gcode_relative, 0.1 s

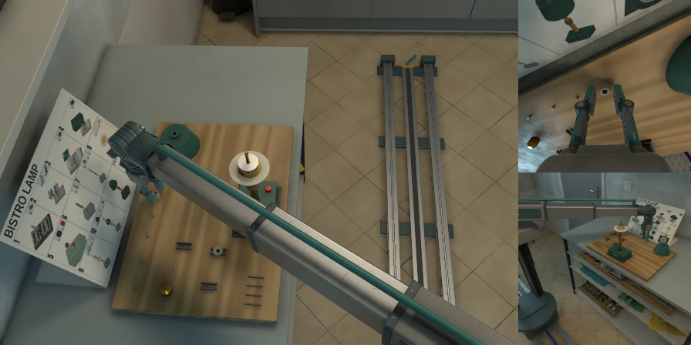R 578 848 55, 0 0 -100, 93 -37 0, 29. Base. Camera -57 397 1218, 52 13 -85, 12 -99 -8

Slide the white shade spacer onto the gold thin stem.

G91 G1 X0.0 Y0.1 Z-1.2
